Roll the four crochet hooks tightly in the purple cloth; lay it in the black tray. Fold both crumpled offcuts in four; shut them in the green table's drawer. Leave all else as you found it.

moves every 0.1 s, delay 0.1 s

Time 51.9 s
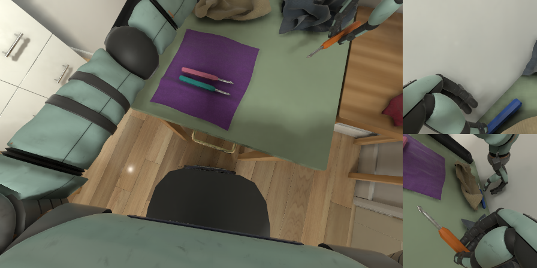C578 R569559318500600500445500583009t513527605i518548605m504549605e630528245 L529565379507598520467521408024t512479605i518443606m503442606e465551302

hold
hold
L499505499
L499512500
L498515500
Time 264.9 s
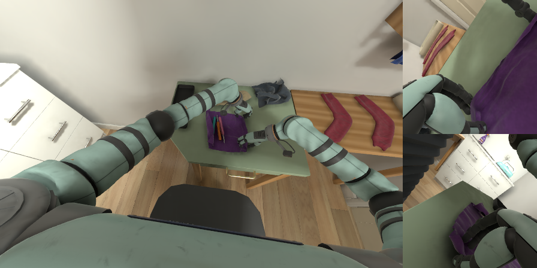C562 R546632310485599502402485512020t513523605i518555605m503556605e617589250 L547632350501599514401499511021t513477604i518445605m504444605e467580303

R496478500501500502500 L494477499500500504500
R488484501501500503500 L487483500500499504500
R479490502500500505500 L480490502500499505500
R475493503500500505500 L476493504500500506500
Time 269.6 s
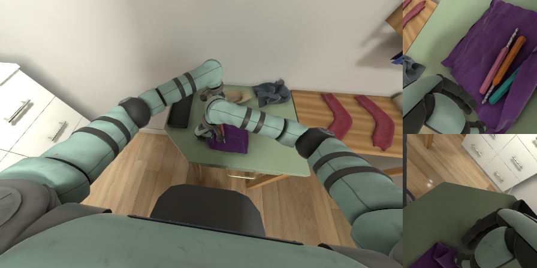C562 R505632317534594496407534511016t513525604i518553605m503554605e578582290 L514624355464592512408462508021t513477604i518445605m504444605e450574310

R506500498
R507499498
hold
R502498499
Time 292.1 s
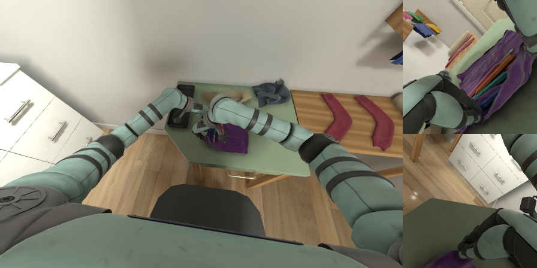C562 R500625316516599498402516512000t511535606i517541605m502540606e582585287 L504633346526596502404526496000t512462604i518457606m503460605e424597291

R501495500 L494487506502503497500
R501495499500500501500 L494487505502503497500
R501495499500500502500 L493491505501503496500t501494498i499505498m501501499
R501495500 L493495506501503494500
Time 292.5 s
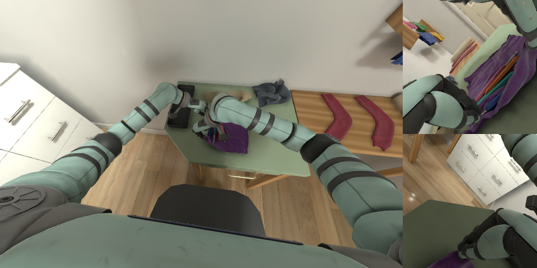C562 R500624317514599498402514512000t511535606i517541605m502540606e583585286 L502628348531595504405531501000t512462604i518457606m503460605e422595292

R501495500500500502500 L493497506501503494500
R501495500 L493497506501503494500t501497499i500503499m500501500
R501495499501500501500 L493497505502504494500m500501500
R501495499501500502500 L493497505502503494500
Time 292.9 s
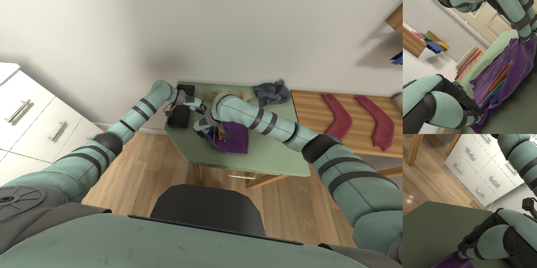C562 R501622317512599499401512512000t511535606i517541605m502540606e584585286 L499627351540592503409540506000t513463605i518456606m504459605e423595292

Lt500497499i500502499
L499498500500501499500
hold
hold
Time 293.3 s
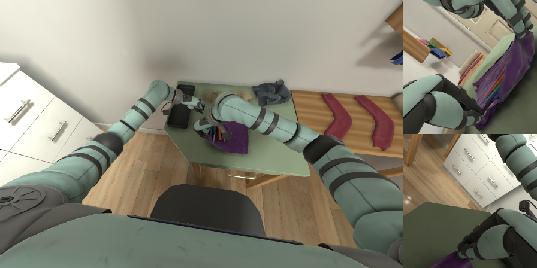C562 R501622317510599499401510512000t511535606i517541605m502540606e585585286 L497627353544590503411544509000t513464605i518456606m504459605e423595292

L500499499i499503499
Lt500496499
R501498499
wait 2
Lt500497498
hold
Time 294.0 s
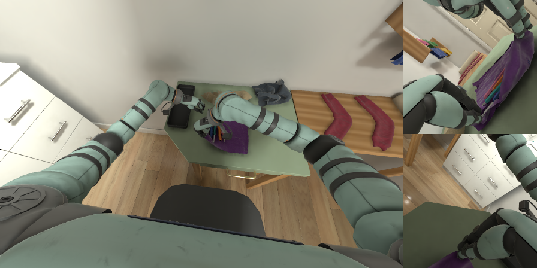C562 R501621317510599499401510512000t511535606i517541605m502540606e585585286 L497627353544590503411544509000t512463605i518456606m504459605e423595292

hold
Lt500496499m500501499
Lt500498499i500501499m500499499
Lt500505500i500495500m500493500
Lt500512501i500488501m500490501
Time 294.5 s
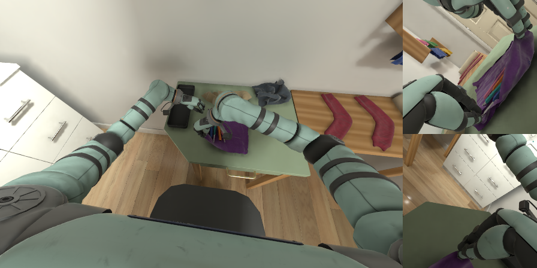C562 R501621317510599499401510512000t511535606i517541605m502540606e585585286 L497627353544590503411544509000t512464604i518456605m504458605e423595292

Lt500514500i500488500m500488500
Lt500510500i500492500m500490500
hold
hold
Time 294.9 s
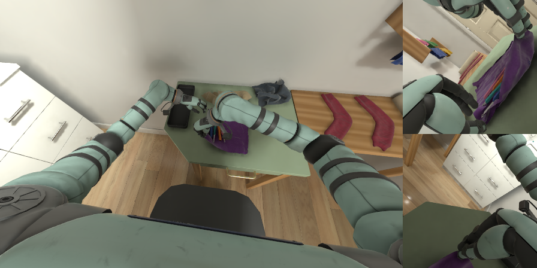C562 R501621317510599499401510512000t511535606i517541605m502540606e585585286 L497627353544590503411544509020t512477604i518444605m504445605e423595292

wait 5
L501498499
hold
hold
L501499498500500501500t500499500i500501500
L505499498500500505500t500498500i500502500
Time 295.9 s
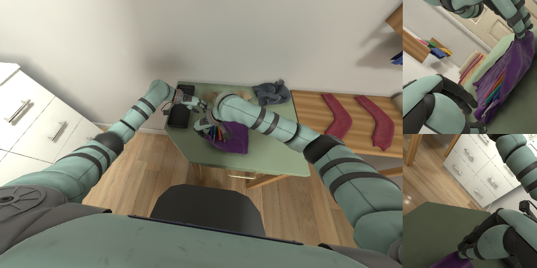C562 R501621317510599499401510512000t511535606i517541605m502540606e585585286 L498627353544590503411544509022t512478604i518444605m504443605e424595292

L509500498500501509500t501494499i500504499m500502500
L510501498499501511500t500499500i500501500m500501500
L511501498499501512500t500497499i500503499m500502499
L511501498499501512500t500501500i500500501m500502500
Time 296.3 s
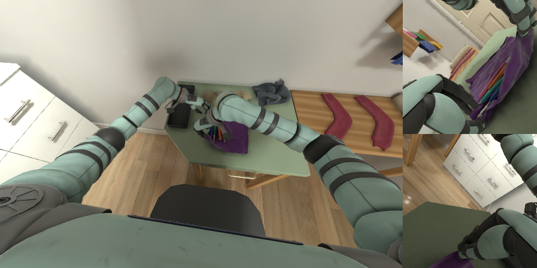C562 R501621317510599499401510512000t511535606i517541605m502540606e585585286 L501628352532595501406531510017t513474604i518446605m504444605e425593295

L510500498499501512500t500499500i500501500m500501500
L510500498499501512500t500495499i500503499m500502500
L510501498499502511500t500501501i500499500m500501500
L507504498500501509500i500499500
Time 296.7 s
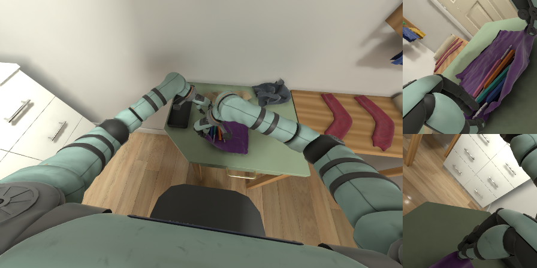C562 R501621317510599499401510512000t511535606i517541605m502540606e585585286 L505629352514599499402514511012t513472603i518449605m504446605e429588300

L503507499501500507500
L501508499501500506500
L501508498501500505500
L501506499501500503500
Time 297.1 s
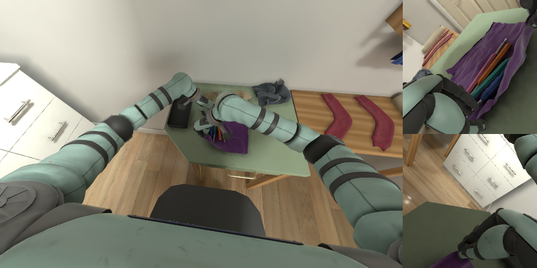C562 R501621317510599499401510512000t511535606i517541605m502540606e585585286 L506633352503600500401503512016t513475605i518447605m504447605e433586303

L500504499500500502500
L500504499
L500504499500500501500
hold
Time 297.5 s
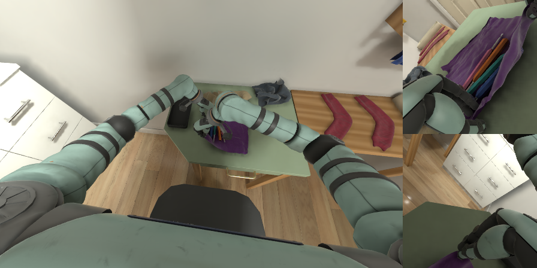C562 R501621317510599499401510512000t511535606i517541605m502540606e585585286 L506636352501600499401501512016t513475605i518447605m504447605e435586303

hold
hold
hold
Lt500496500i500503500m500503500
L500498499t500495500i500504500m500504500
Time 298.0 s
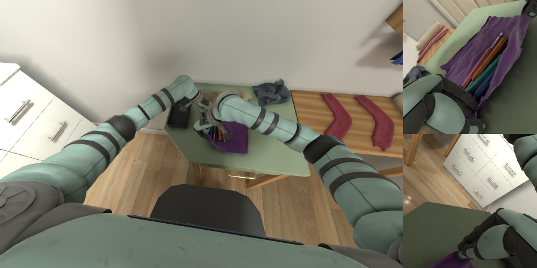C562 R501621317510599499401510512000t511535606i517541605m502540606e585585286 L506636352500600500401500512015t513475605i518447605m504447605e435586303

Lt500494500i500504500m500504500
L501498499t500494500i500504500m500504500
L502498498t500495500i500504500m500504500
Lt500495500i500505500m500505500
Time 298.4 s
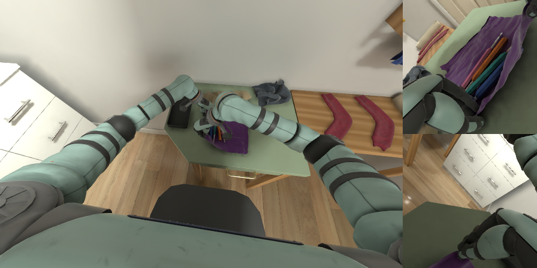C562 R501621317510599499401510512000t511535606i517541605m502540606e585585286 L506636352500600500401500512006t513469605i518451605m504451605e435586303

L501499499t500494500i500505500m500505500
L502499499t500494500i500505500m500505500
Lt500493499i500506499m500505500
L501499499i500507498m500505500
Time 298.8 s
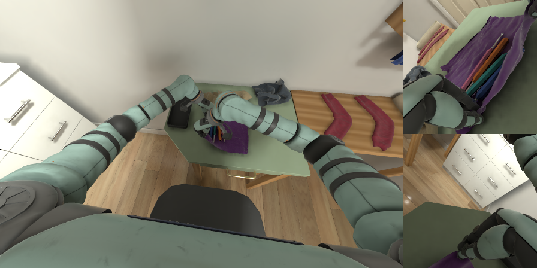C562 R501621317510599499401510512000t511535606i517541605m502540606e585585286 L507636352500600500401500512000t513466606i518455606m504456605e436586303

L501499499t500491497i499505498m500501499
Lt501487496i498508497m500501498
Lt502483494i498510496m500502498
Li499511496
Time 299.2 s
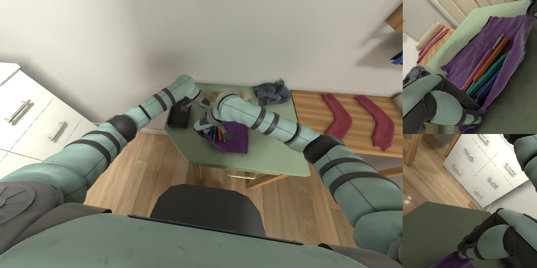C562 R501621317510599499401510512000t511535606i517541605m502540606e585585286 L507636352500600500401500512000t512464605i518455606m504459605e436586303

Lm500503499
hold
hold
L500498498501500500500
